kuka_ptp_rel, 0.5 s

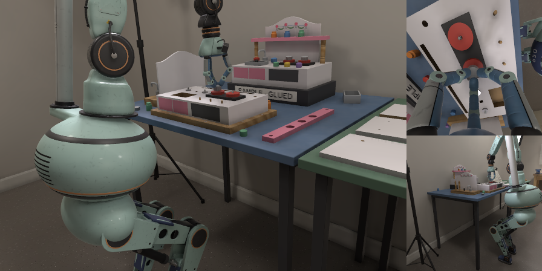R joints 20 -5 134 2 39 -151, 275 -112 880, 1 -5 -100, -64 76 -5, 12, tips 0 -16 144, 13 7 144, -10 5 143. Torso joints 156. Base. Camera -485 -850 1060, 64 69 -32, 72 -70 -7

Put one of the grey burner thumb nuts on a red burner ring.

GRIP(37.9)
SET_thumb({thumb_x 0.0, thumb_y -19.9, thumb_z 6.8})
SET_index({index_x 23.0, index_y 13.3, index_z 11.0})
SET_middle({middle_x -24.1, middle_y 13.4, middle_z 11.0})
